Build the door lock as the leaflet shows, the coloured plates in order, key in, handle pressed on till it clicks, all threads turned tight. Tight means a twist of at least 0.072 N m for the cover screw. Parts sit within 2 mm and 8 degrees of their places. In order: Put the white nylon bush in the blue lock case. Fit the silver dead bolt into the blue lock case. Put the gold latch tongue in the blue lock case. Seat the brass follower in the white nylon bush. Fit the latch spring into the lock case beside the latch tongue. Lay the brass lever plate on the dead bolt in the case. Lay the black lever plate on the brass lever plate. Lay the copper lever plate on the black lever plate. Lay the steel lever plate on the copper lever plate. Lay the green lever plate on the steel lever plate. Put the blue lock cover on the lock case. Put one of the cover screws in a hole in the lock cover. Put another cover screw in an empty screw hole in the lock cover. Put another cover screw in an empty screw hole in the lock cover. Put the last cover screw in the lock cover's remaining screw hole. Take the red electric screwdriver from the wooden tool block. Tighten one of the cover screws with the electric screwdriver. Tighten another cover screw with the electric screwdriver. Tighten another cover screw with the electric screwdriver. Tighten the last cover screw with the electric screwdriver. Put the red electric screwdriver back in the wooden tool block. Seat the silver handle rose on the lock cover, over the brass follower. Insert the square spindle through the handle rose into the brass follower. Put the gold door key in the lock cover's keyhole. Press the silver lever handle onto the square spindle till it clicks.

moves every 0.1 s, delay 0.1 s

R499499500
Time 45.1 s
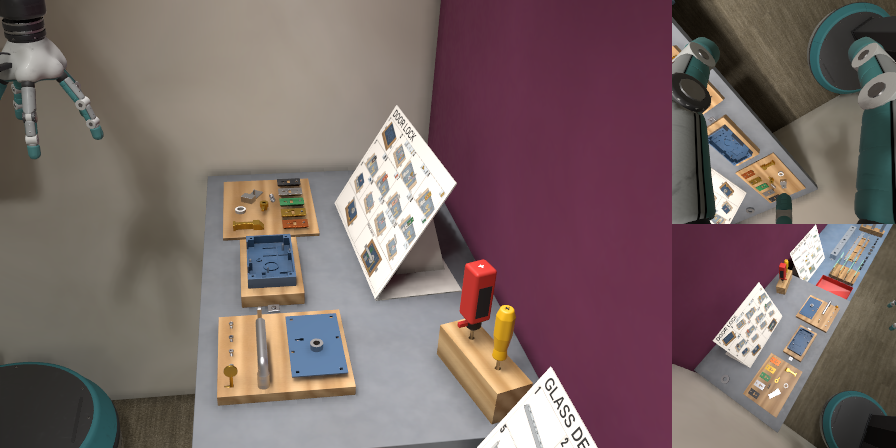C532 R385622518500600500484500599158t500410647i585472647m553573647r447573647l415472647e319502569

Ri502499499l498499499
Ri510497495l490497495
Ri519494489l481494489
Ri518494489l482494489
Ri516495489l484495489
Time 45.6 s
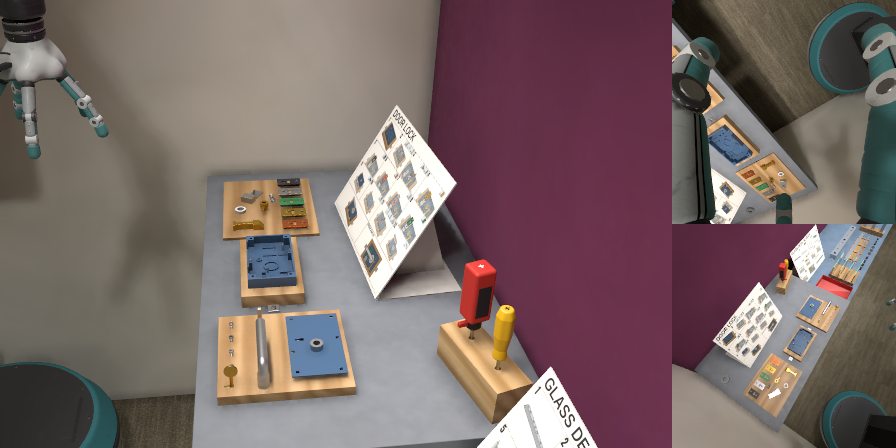C532 R384622518500600500484500599158t500410647i598468640m553573647r447573647l402468640e319502569

Ri512496491l488496491
hold
hold
hold
R499502500
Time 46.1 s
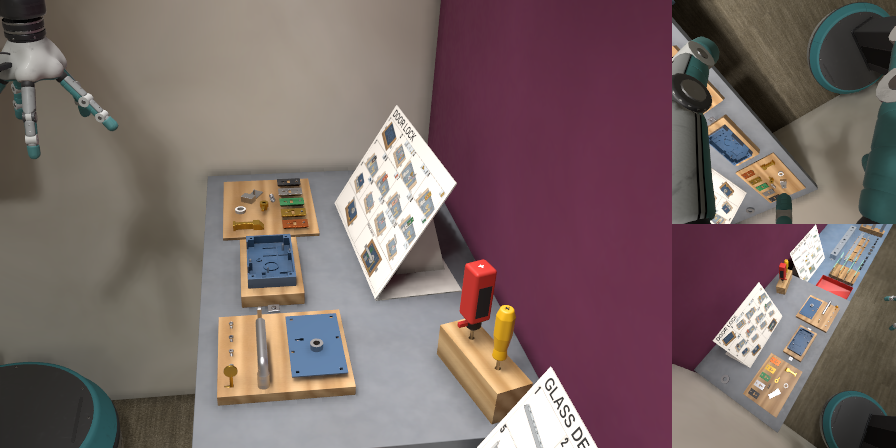C532 R384622518500600500484500599158t500410647i612463629m553573647r447573647l388463629e319502569

R499508500e500508500
R499516500e500517500
R499522501e500522500
R500525500e502522499
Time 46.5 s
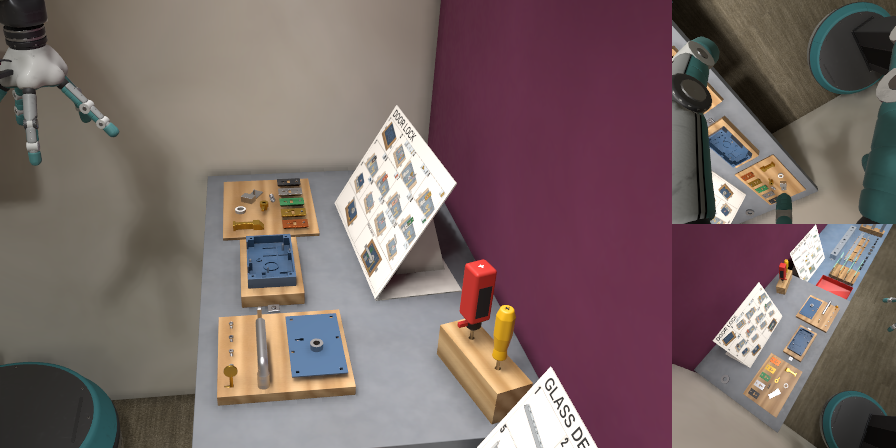C532 R384626518500600500484500599158t500410647i613463629m553573647r447573647l387463629e319505569

R500524500e502522499
R499521500e500521500
R499520500e499521500
R499521500e500521500
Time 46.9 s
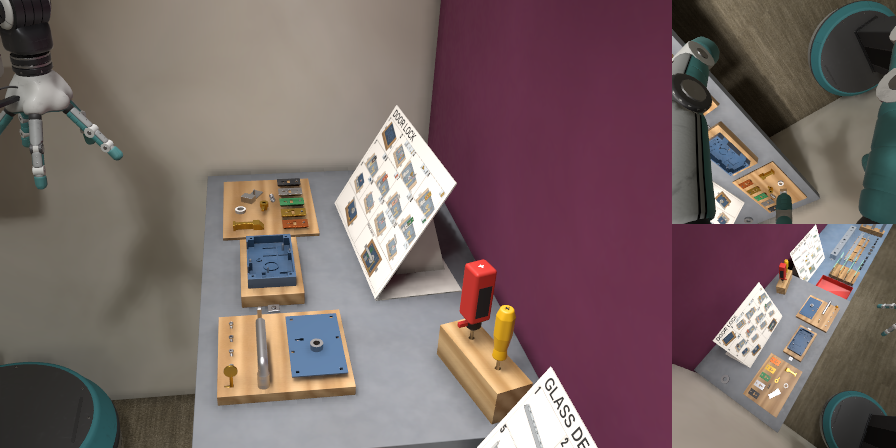C532 R385636518500600500484500599158t500410647i613463629m553573647r447573647l387463629e319514569

R499520500e500521500
R499519500e499520501
R499514500e497520502
R499507500e497513502
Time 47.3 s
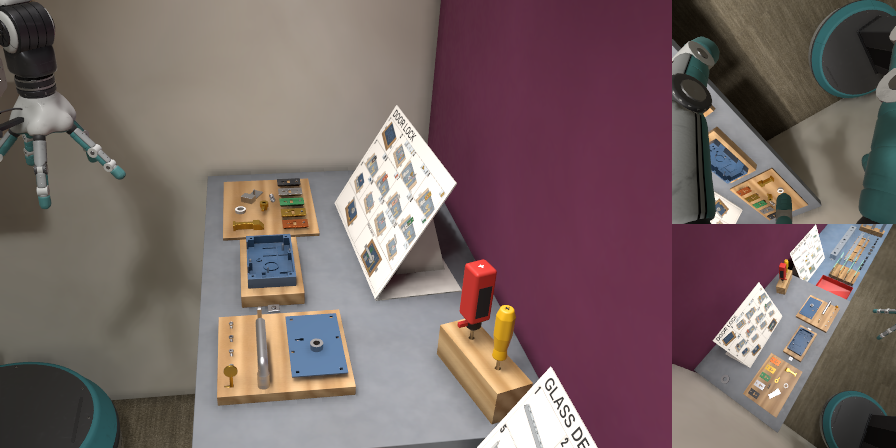C532 R384645518500600500484500599158t500410647i613463629m553573647r447573647l387463629e319523569

hold
hold
hold
hold
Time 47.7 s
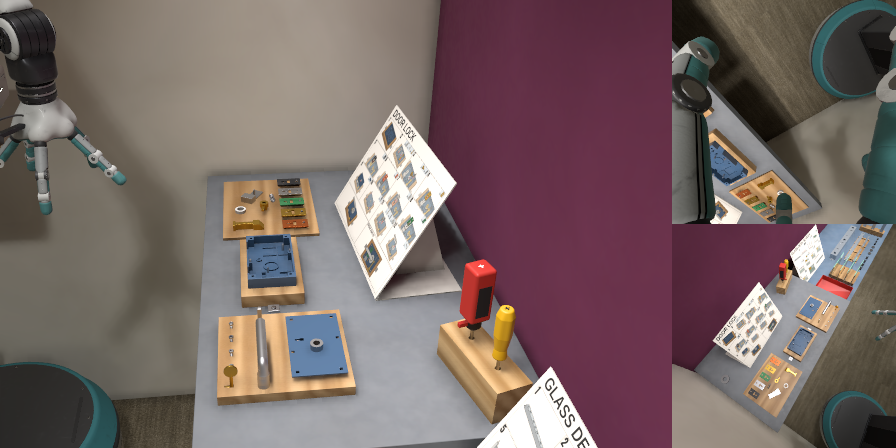C532 R384647518500600500484500599158t500410647i613463629m553573647r447573647l387463629e318527569

hold
B504498500
B512493500
R501500500 B523486500
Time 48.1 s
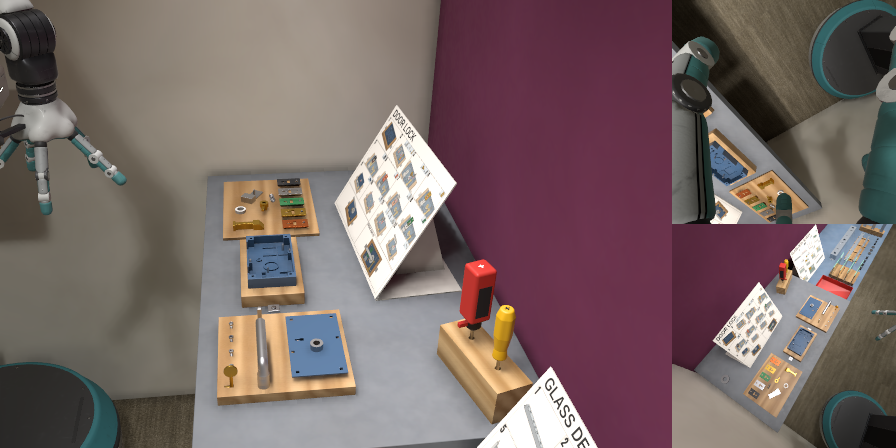C532 R385647517500600500484500599158t500410647i613463629m553573647r447573647l387463629e319527569

B532480500
B540476500
B546473500
B550470500
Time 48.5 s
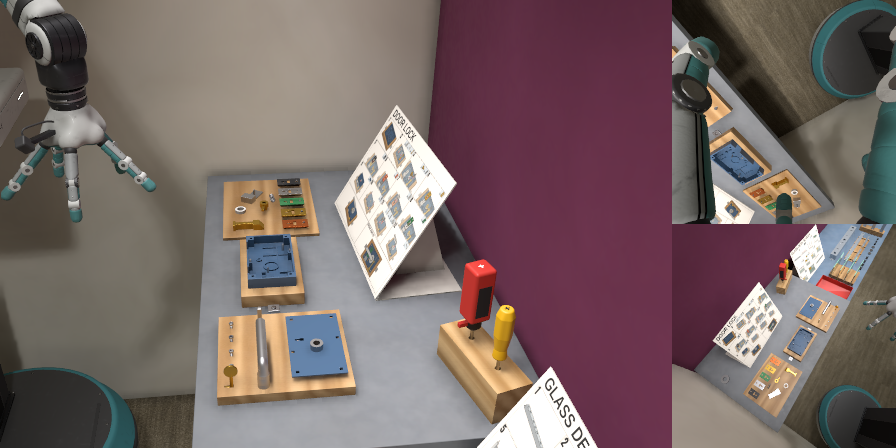C532 R401647511500600500484500599158t500410647i613463629m553573647r447573647l387463629e333527564

B551469500
B550470499
B547472499
B542476500
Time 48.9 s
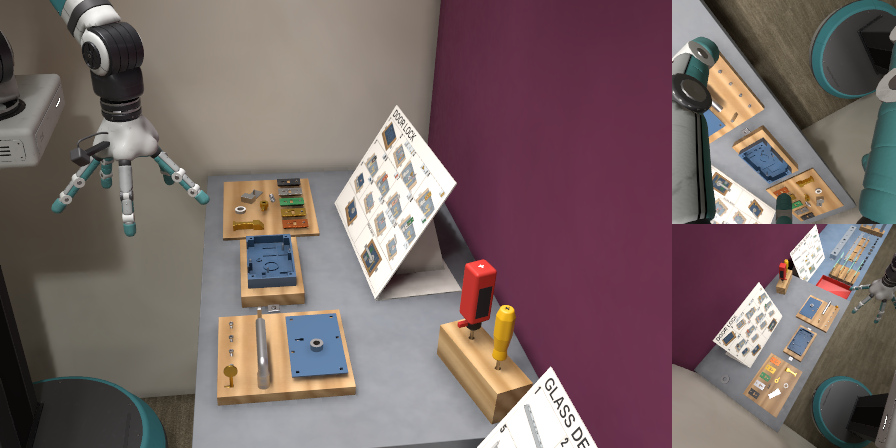C532 R425647502500600500484500599158t500410647i613463629m553573647r447573647l387463629e356527554

B535480500
B525485500
B515491500
hold
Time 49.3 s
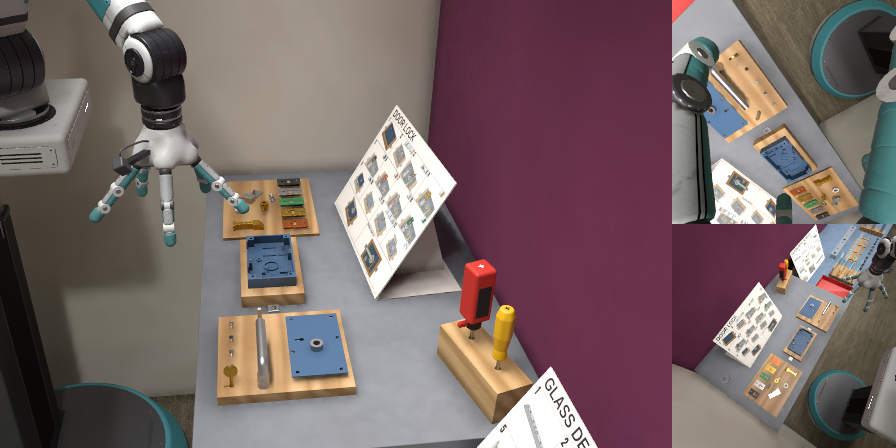C532 R439647496500600500484500599158t500410647i613463629m553573647r447573647l387463629e372526548

hold
hold
hold
hold
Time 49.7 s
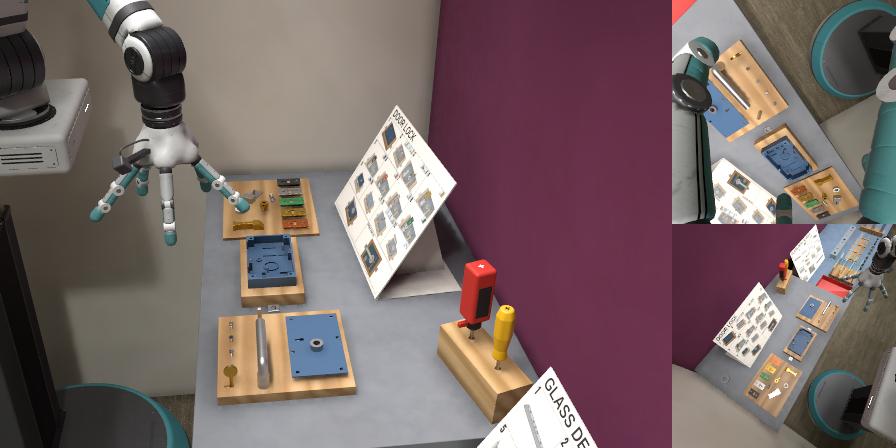C532 R439647496500600500484500599158t500410647i613463629m553573647r447573647l387463629e373526548

hold
hold
hold
R499504509t500503500m499498500r501498500
R500508518500501500500t500506500m497495500r503495500
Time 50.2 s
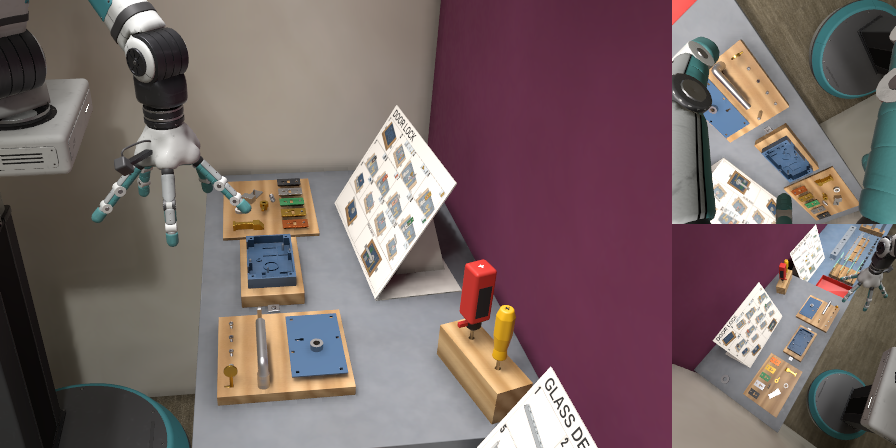C532 R440647496500600500484500599158t500410647i613463629m553573647r447573647l387463629e374527548

R500512525500502500500t500509500m495493500r505493500
R500515529500502500500t500510500m494492500r506492500
R500516532500502500500t500509500m494492500r506492500
R500516533500503500500t500507500m494492500r506492500
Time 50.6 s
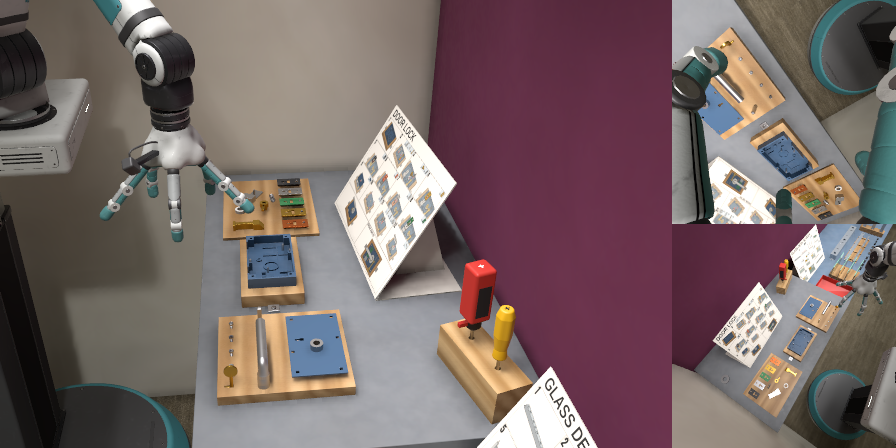C532 R440652506500600500486500599145t500420647i613463629m547565647r453565647l387463629e374526550

R500517534500503499500t500505500m494491500r506491500
R500517534501503499500t500505500m494491500r507491500
R500517533501503500500t500506500m493491500r507491500
R500517533500503500500t500507500m493491500r507491500
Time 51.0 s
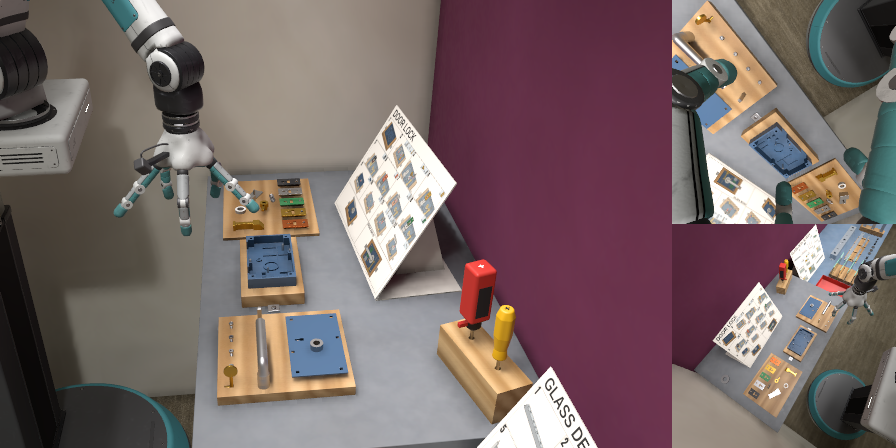C532 R441660520500600500490500600122t500428647i613463629m540555647r460555647l387463629e375526553

R500517533500503500500t500508500m493491500r506491500
R500517533501503500500t500508500m493491500r506491500
R501516533501504499500t500508500m493491500r507491500
R500517533500504499500t500508499m493491498r507491498
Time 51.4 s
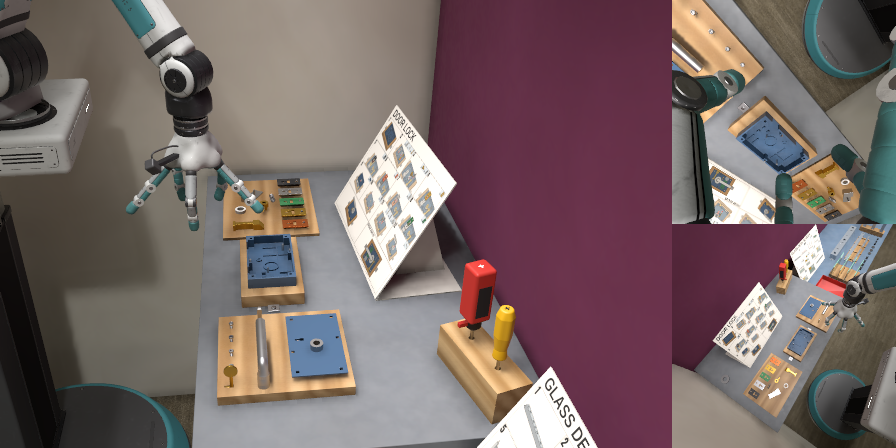C532 R442667534499600500495500600098t500438647i613463629m532544647r468544647l387463629e379527556

R500517533500503500500t500508500m493491494r507490494
R500516533501503500500t500509500m493491491r507490491
R500516533501504500500t500510500m494491489r506491489
R500517533501504500500t500511497m494492491r506492491
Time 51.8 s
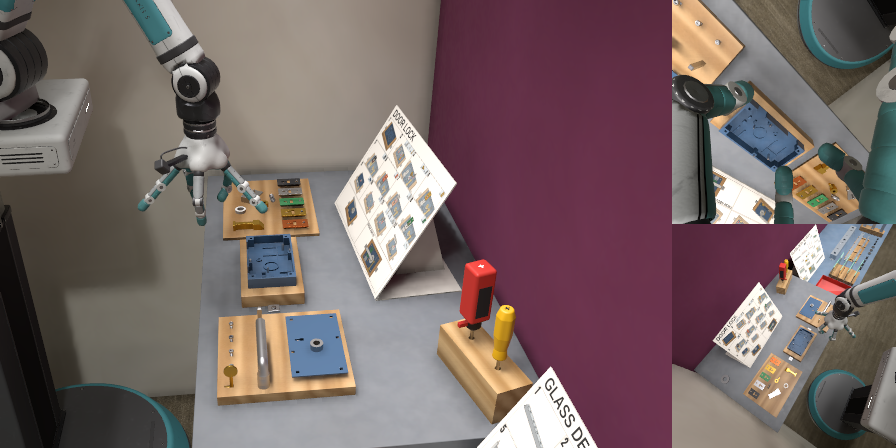C532 R442675549500600499500501600071t500448647i613463629m523532641r477532641l387463629e385529559

R500517533501504499500t500511493m494492495r506492495
R500516532500504499500t500511490m498497498r502497498
R500516532500503500500t500510489m498497499r502498499
R500517533501503500500t500510493m498497500r502497500
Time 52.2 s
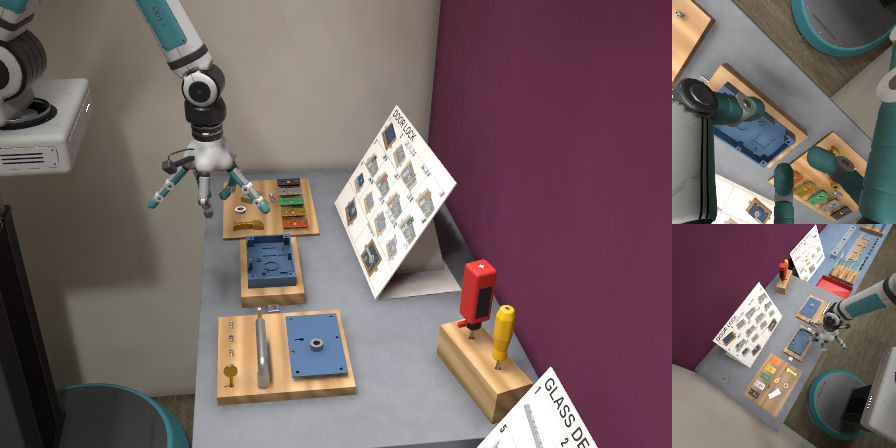C532 R443682563500600499506501600047t500462640i613463629m516523633r483523633l387463629e391532564

R501517533501504500500t500509496m498497500r502497500
R500516532501504500500t500500502m499499499r501499499
R500516532501503499500t500498500i498501501m498497498r502497498l502501501
R500517532501503499500t500497499i500500499m500499500r501499500l500500499
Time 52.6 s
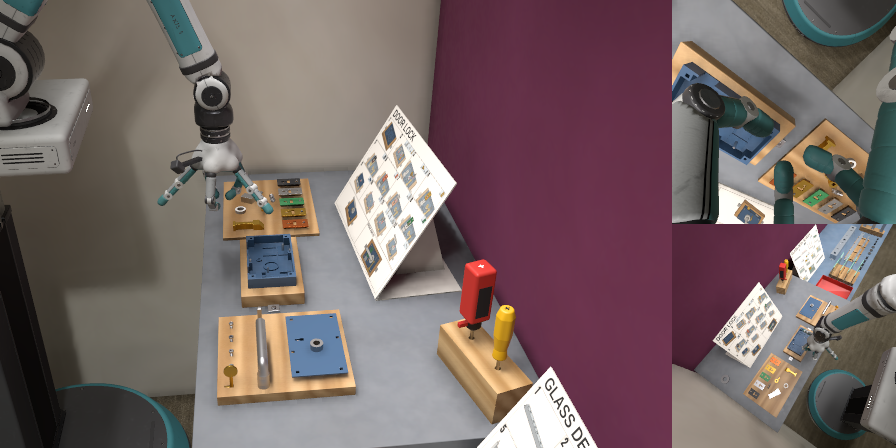C532 R444690577499600499512501599036t500472633i613463629m515521633r485520633l387463629e399536571

R500517533501504500500t500502499i501500499l499500499
R500516533500504500500t500503499m501501501r499501501
R500516532500503500500t500505498i500500501m499499499r501499499l500500501
R500516532501503500500t500502500i500500501m499500500r500501500l500500501
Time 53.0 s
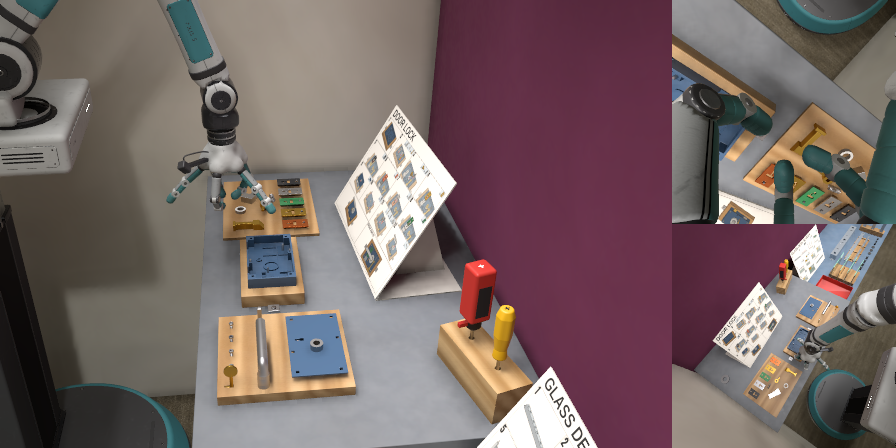C532 R445697591500600499517501599035t500472633i613463629m515520632r486519633l387463629e405541580

R500517532501504500500t500501500r500499500
R500517532501503499500t500502499i498500502m499498499r501498499l502500502
R500516532501503499500t500502500i501500499m501500500r499500500l499500499
R500516532501503500500
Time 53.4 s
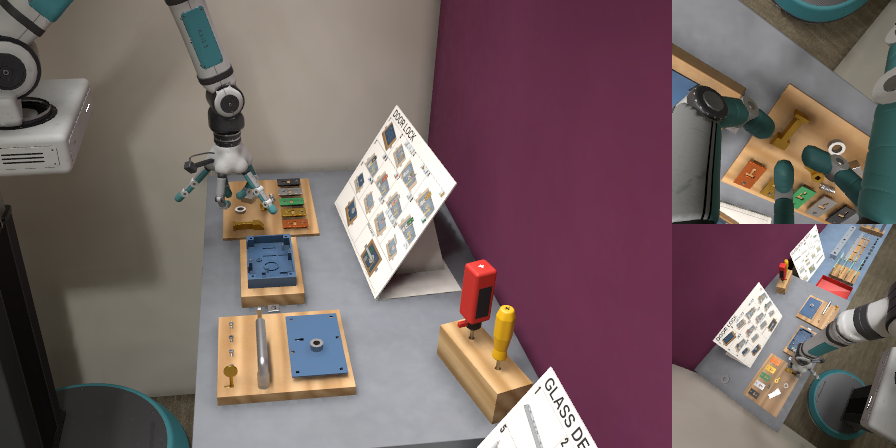C532 R445705606500600499522501598033t500474632i612464630m514519632r486519632l388464630e409548590

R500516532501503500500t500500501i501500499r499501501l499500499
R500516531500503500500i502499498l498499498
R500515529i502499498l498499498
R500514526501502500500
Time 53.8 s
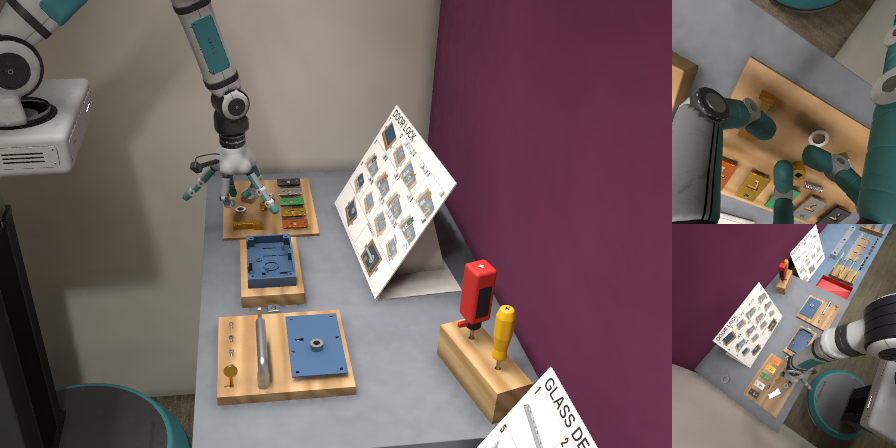C532 R446712620500600499526501596033t500476632i611464631m514519632r485519633l389464631e411555600

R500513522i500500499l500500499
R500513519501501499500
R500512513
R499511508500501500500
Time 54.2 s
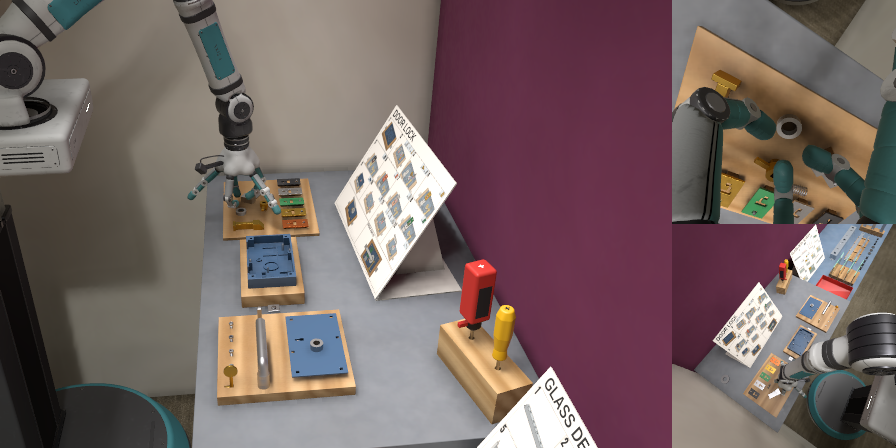C532 R447718630500600500528500596033t500475633i612464630m515520632r485519633l388464630e413562607

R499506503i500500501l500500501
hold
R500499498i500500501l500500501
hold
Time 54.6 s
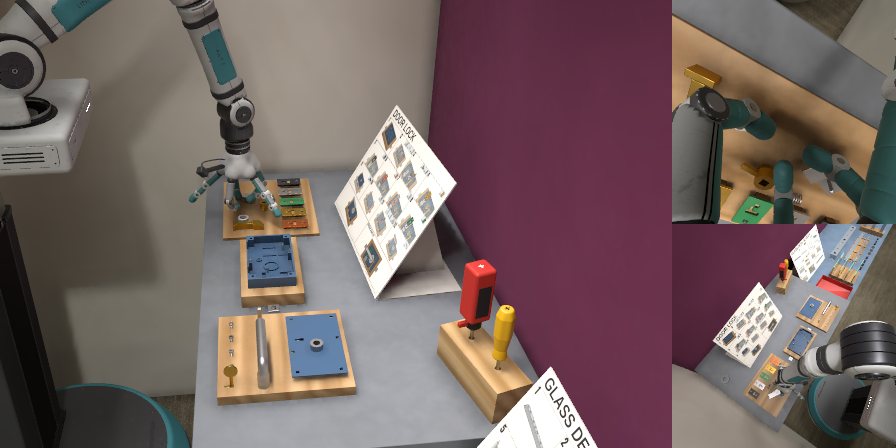C532 R447721633500600499529501596033t500475633i613463629m515520632r485519633l387463629e414565609

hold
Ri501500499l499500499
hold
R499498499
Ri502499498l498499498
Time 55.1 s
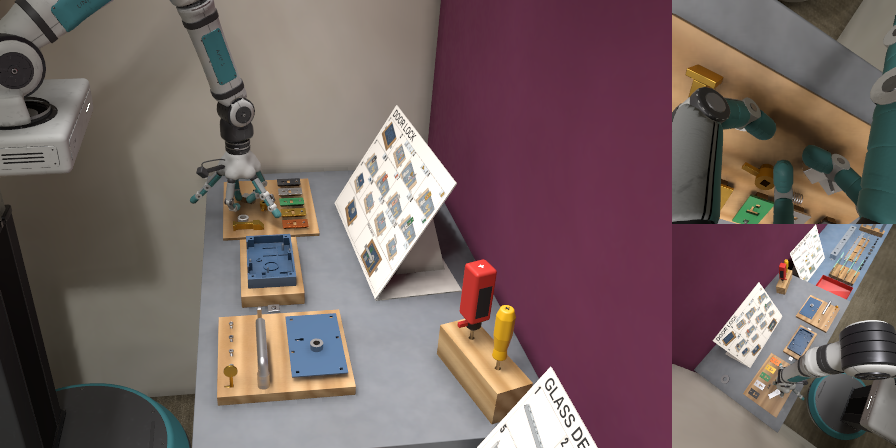C532 R447722632500600500529500596033t500475633i611464631m515520632r485519633l389464631e414565609

hold
hold
R501494492501509500500
R503489486501518500500
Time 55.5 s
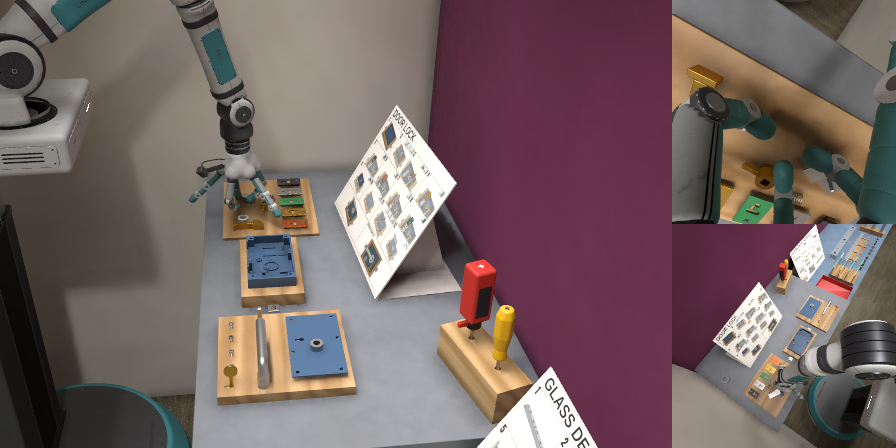C532 R447721632500600500530500595033t500475633i613463629m515520632r485519633l387463629e414565609

R504491481500525500500
R504497481500528500500
R503504483500525500500
R503508487500519500500
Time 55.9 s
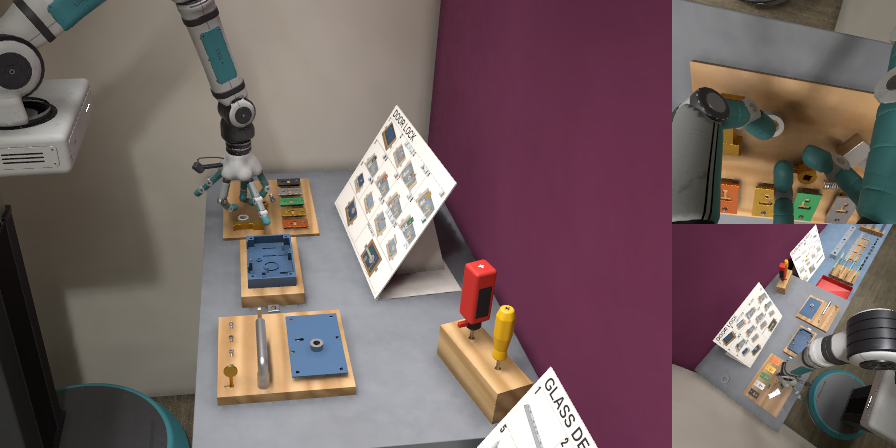C532 R449719625500600500563500578033t500475633i613463629m515520632r485519633l387463629e414562604

R501506492500511500500
hold
hold
hold
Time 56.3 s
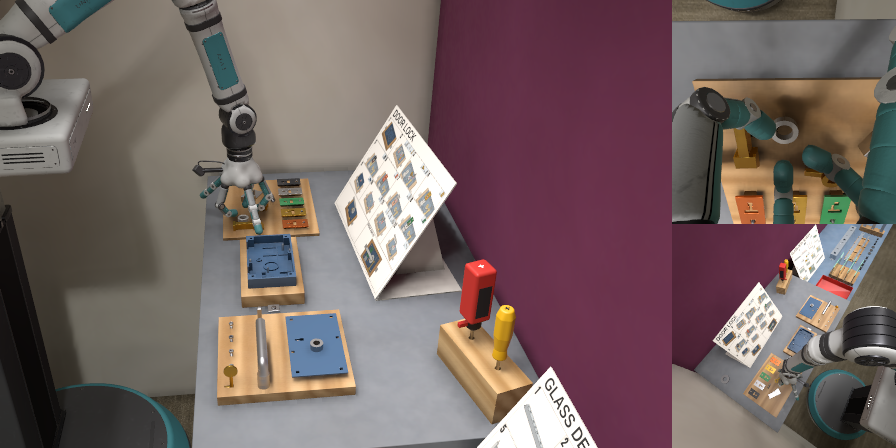C532 R449721622500600500573500568033t500475633i613463629m515520632r485519633l387463629e416564603

R499505499
R499511499
R499512499
R500509500
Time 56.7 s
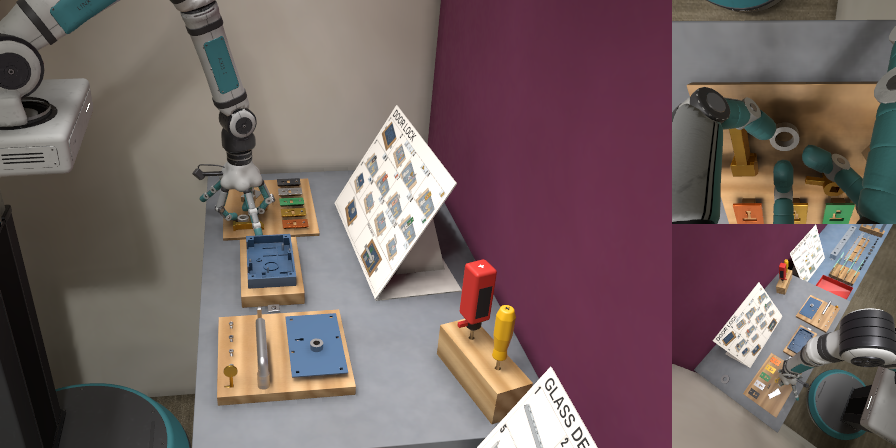C532 R449724622500600500573500568033t500475633i613463629m515520632r485519633l387463629e417566604

R500504500500500499500
hold
hold
hold
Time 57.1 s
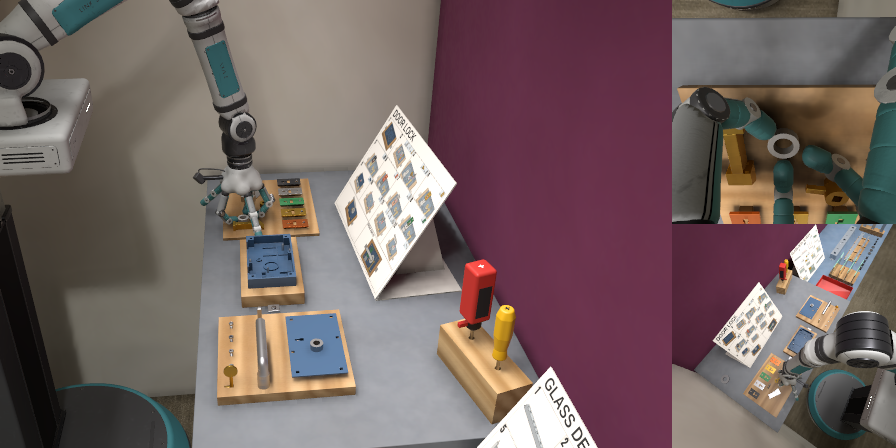C532 R449726623500600500573500569033t500475633i613463629m515520632r485519633l387463629e418568604

Rt500503500m498498500r503497500
Rt500505500m497497500r503496500
Rt500505500m497497500r503496500
Rt500505500m497496500r503496500
Rt500504500m497496500r503496500
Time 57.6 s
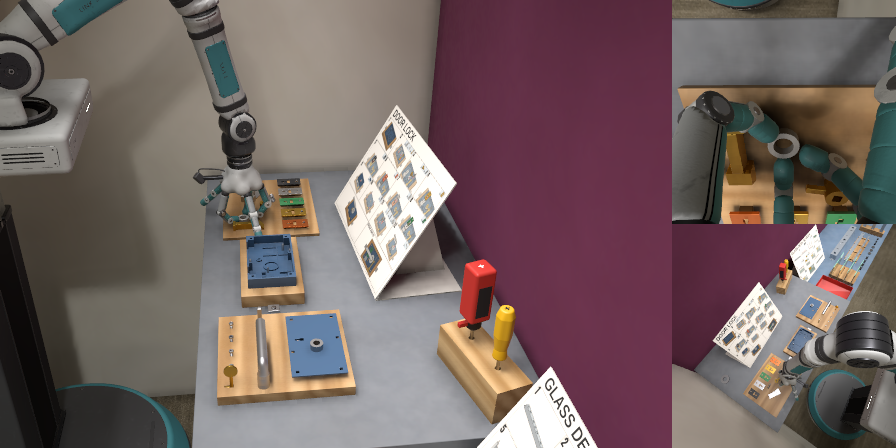C532 R449726623500600500573500568025t500480633i613463629m512517632r488516633l387463629e418568604

Rt500499500m497496500r500500499
Rt500502498i499500501m499499499r502498498l501500501
Rt500504497i497501503m499498498r503497497l503501503
Ri495502504r502497498l505502504
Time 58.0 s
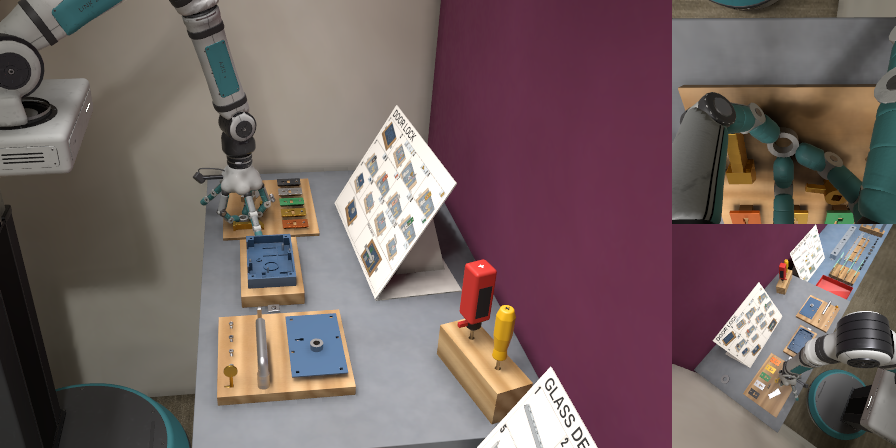C532 R449726623500600500573500568022t500480633i613463629m511515633r489515633l387463629e418568604

Ri494502505m499498498r502497498l506502505
Ri495502504l505502504
Ri494502505l506502505
Ri494502505l506502505
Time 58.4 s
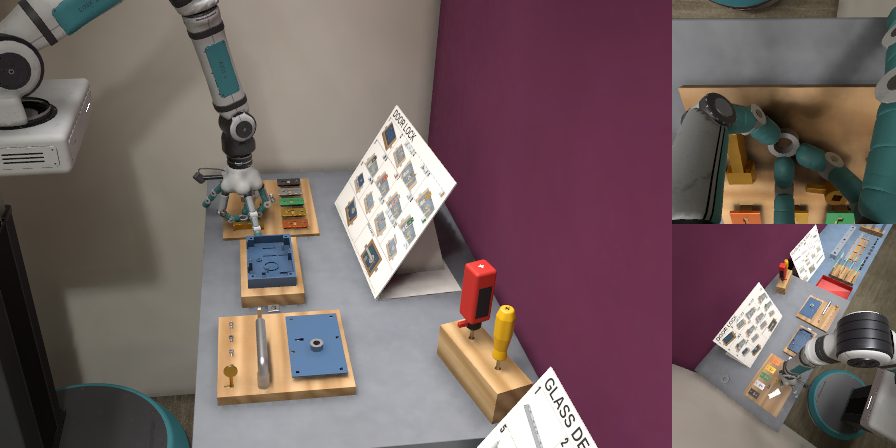C532 R449726623500600500573500568021t500481633i607465634m511515632r489515632l393465634e418568604

Ri496501503l504501503
R499495499i499500500l501500500
R499487499r501497499
R500485499t500504497i499500500m498498498l501500500
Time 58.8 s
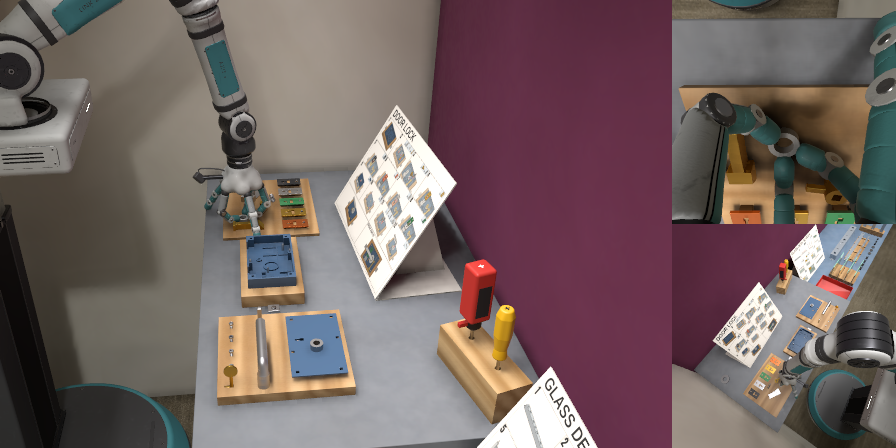C532 R449725622500600500573500568021t500481633i601467638m511515632r489515632l399467639e418567604

R500490499t500505497i497501502m498497498r502496498l503501502
Ri495502503m497497497l505502503
Rt500505497i494502504m497496497r503495497l506502504
Rt500506496i494502504l506502504
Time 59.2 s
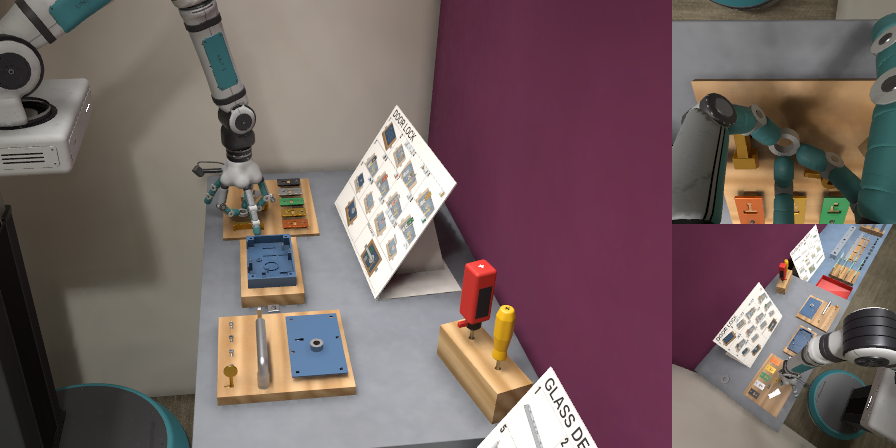C532 R449722622500600500573500569021t500482632i599468639m511515632r489515633l401468639e416564603

Ri504499497l496499497
Ri504499497m496496497r503495496l496499497
hold
Ri505498496l495498496
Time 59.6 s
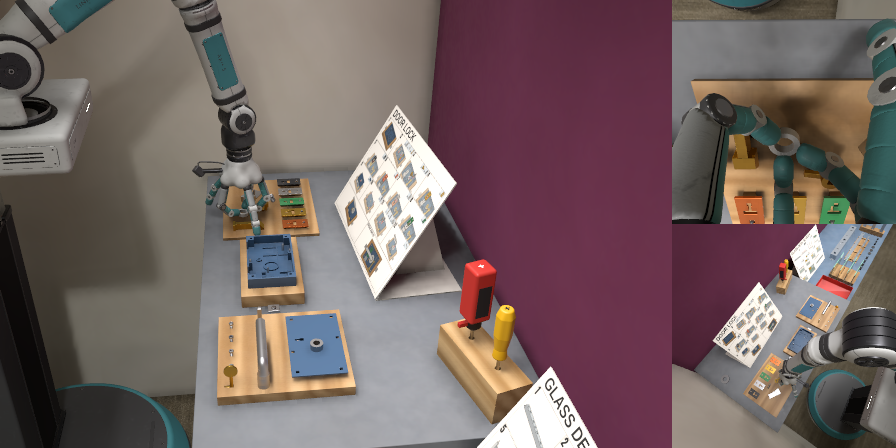C532 R449722622500600500573500568021t500482633i598468640m511515632r489514633l402468640e416564603

Ri506498496l494498496
Ri506498496l494498496
Ri505498496l495498496
hold
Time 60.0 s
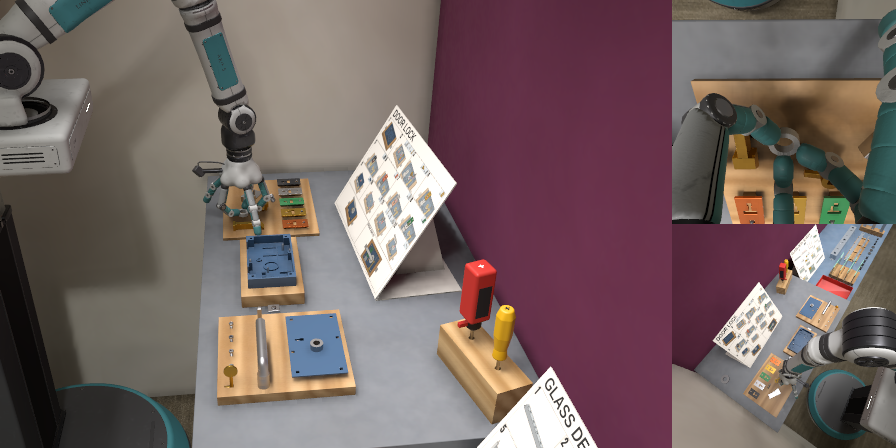C532 R449722622500600500573500568021t500482633i604466636m511515632r489514633l396466636e416564603

hold
hold
R504489487501494500500
R509479475501488500500
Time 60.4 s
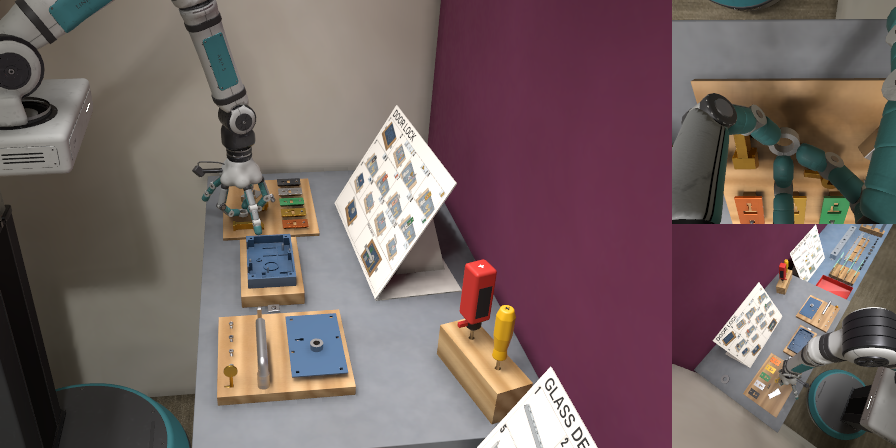C532 R449721622500600500572500569021t500482633i607465633m511515632r489514633l393465633e416564603

R513472463501481499500
R515472457501476499500
R518478453501473498500
R519487451501471498500
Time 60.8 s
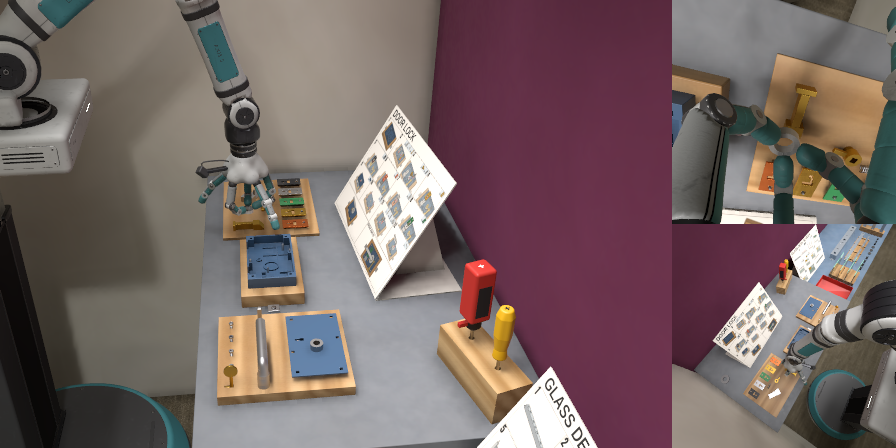C532 R455710606501600502549497587021t500482633i607465633m511515632r489514633l393465633e415555592

R518497450501470498500
R519503450501470498500
R519507449501471498500
R519508449501472497500
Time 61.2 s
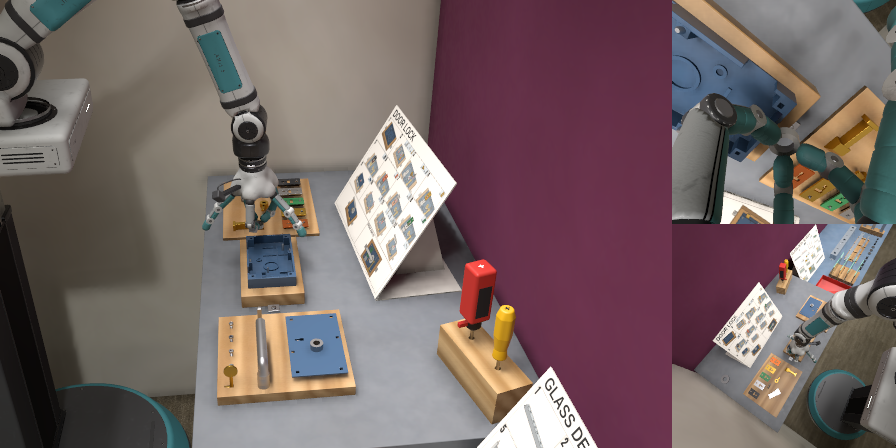C532 R463710585502600505507494600021t500482633i607465633m511515632r489514633l393465633e418554577

R517509452500476497500
R514510459500480498500
R511512470500486498500
R507514480500492498500
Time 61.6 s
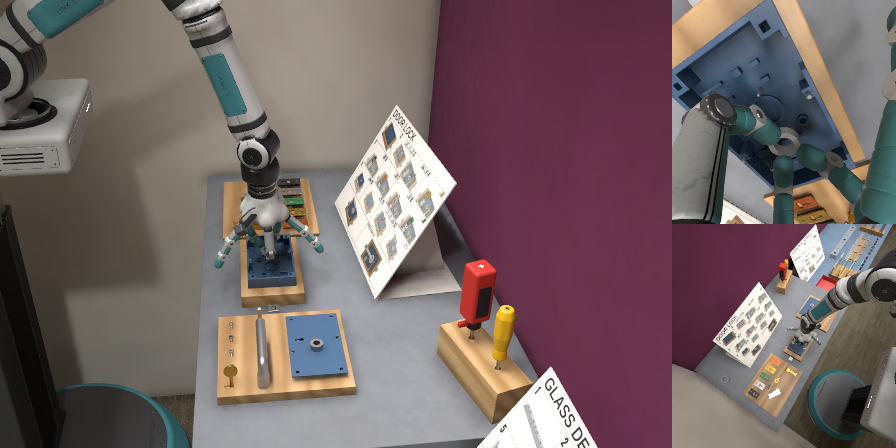C532 R470714566503600508474493596021t500482633i607465633m511515632r489514633l393465633e423559564

R503509490
hold
hold
hold
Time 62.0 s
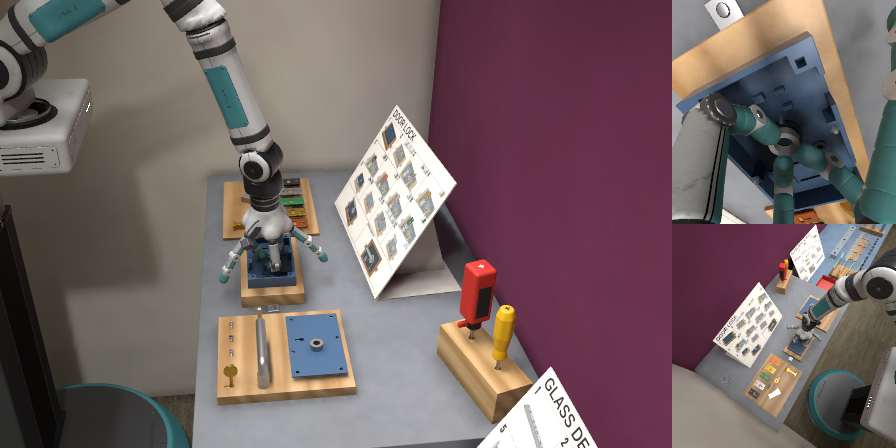C532 R471717563504600508470494595021t500482633i607465633m511515632r489514633l393465633e426562560

hold
R499500500500499500500
hold
R500501499
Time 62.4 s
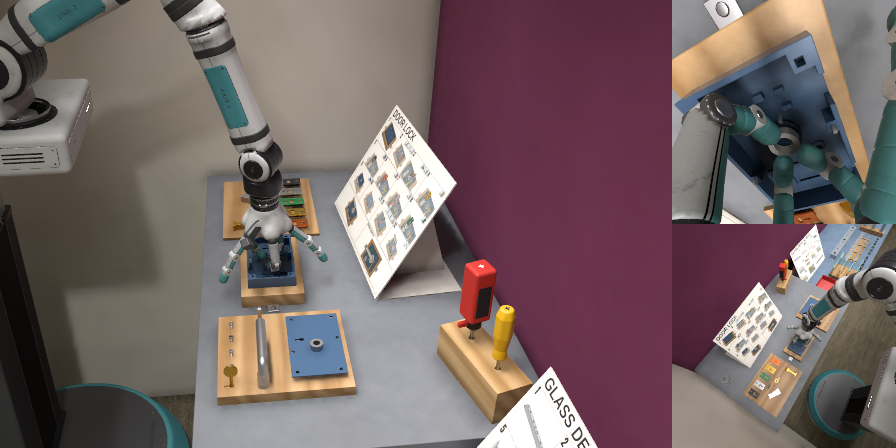C532 R471717563504600508469494595021t500482633i607465633m511515632r489514633l393465633e426562560

R500502499
R500503499
R499503500
R499503500
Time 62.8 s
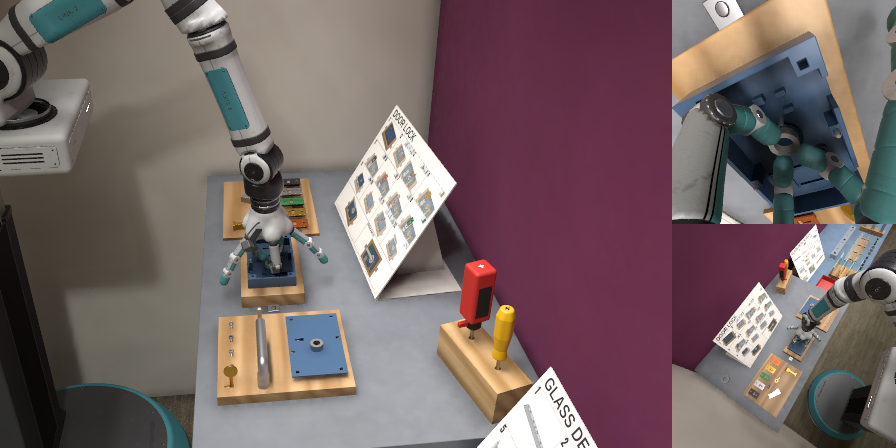C532 R471719563504600508469494595021t500482633i607465633m511515632r489514633l393465633e426563560

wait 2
Rt500503498i502500498m498498498r502497498l498500498
Rt500499500i499500500m500499500r500499500l499500500
Ri500500501m500501500r500501500l500500501
Rt500499500i500500501m501501500r499501500l501500501
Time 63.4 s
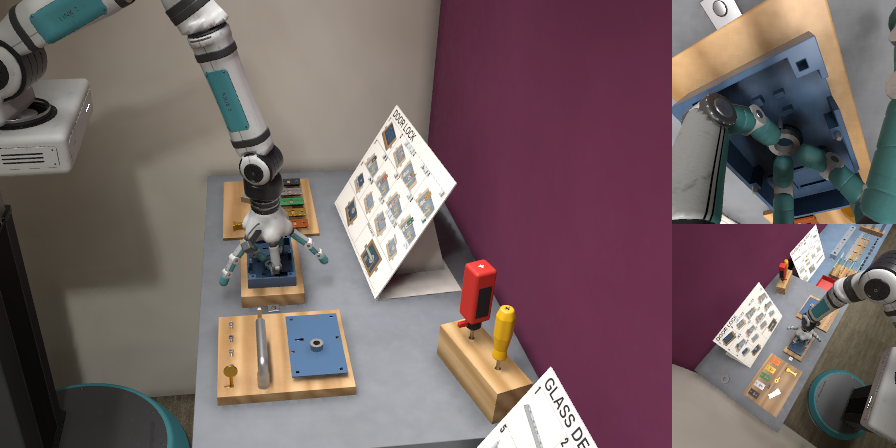C532 R471719563504600508469494595021t500481632i607465632m511515632r489514633l391465632e427564560

Rt500499500m501502500r499502500
Rt500498500i499500500
Rt500497500m501502500r498502500
Ri501500499m501501500r498502500l499500499
R499494499i504499497r499502500l497499498
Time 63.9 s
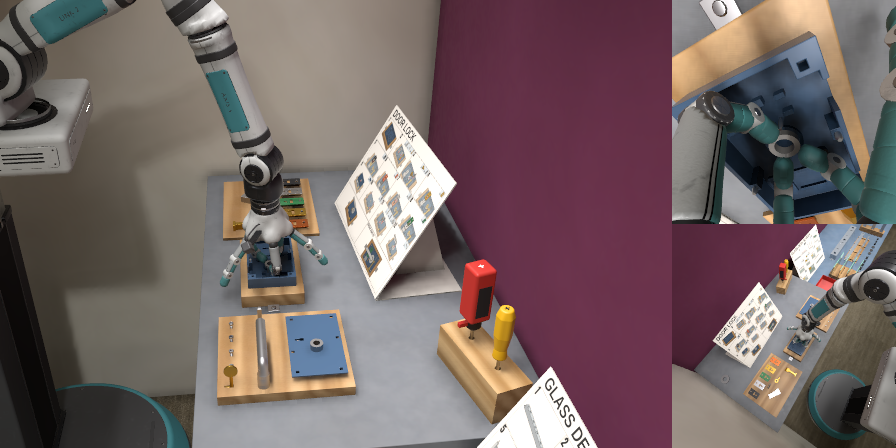C532 R471720563504600508469494595026t500479632i607465633m512517632r488516633l393465633e427564560

R499485499i503499498l496499497
R499478499i503499498
R499477500i503499498l498499498
R499479500
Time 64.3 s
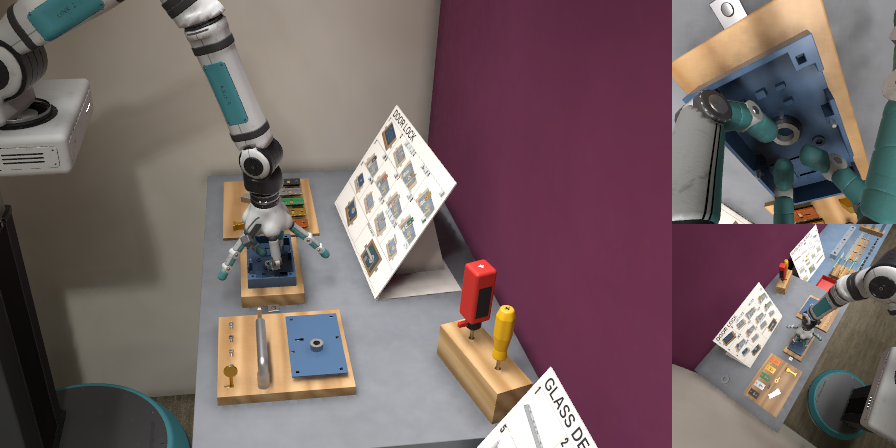C532 R471714563504600508469494595028t500478632i611464631m513518632r487518633l389464631e424560560

R499482500
R499488499
Rl499500500
hold
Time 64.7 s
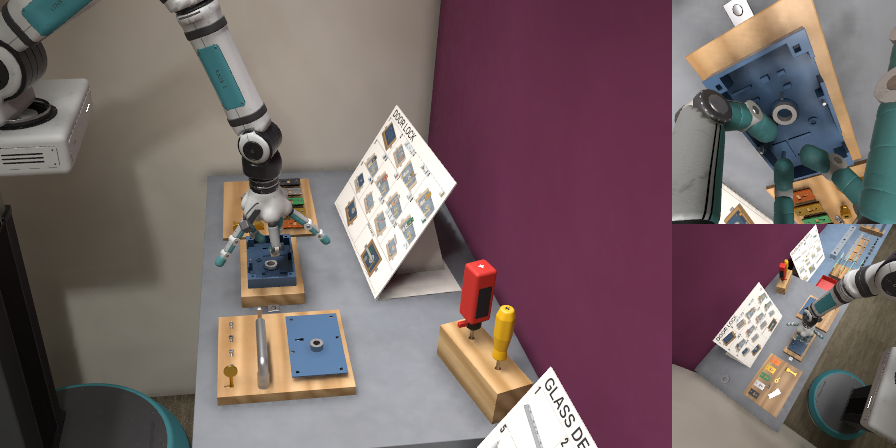C532 R471707563504600508469494595028t500478632i613463629m513518632r487518633l388463629e420555561

hold
Rt500497503m502502503r499502502
R499499500t500483512m510514512r490513511
Rt500461517m524534517r476533517
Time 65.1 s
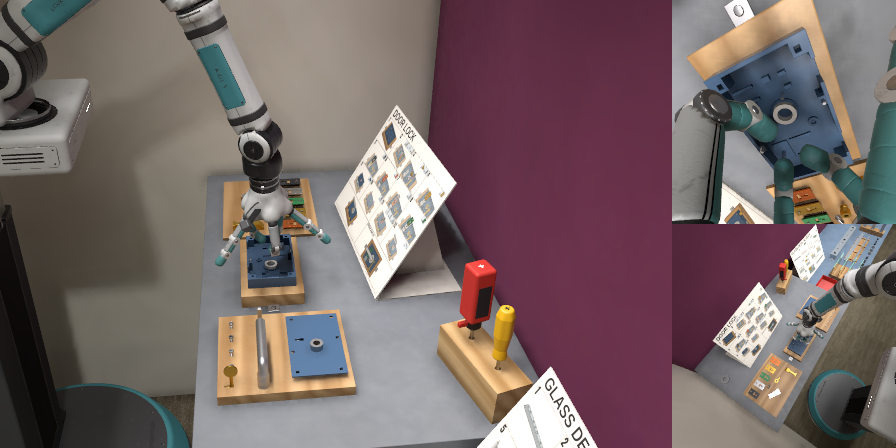C532 R471707563504600508469494595029t500477633i613463629m513518633r487518633l387463629e420555561

Rt500447512m531543512r469543512
Rt500455503m528538503r472539503
Rt500470497
Rm510513497r491513497
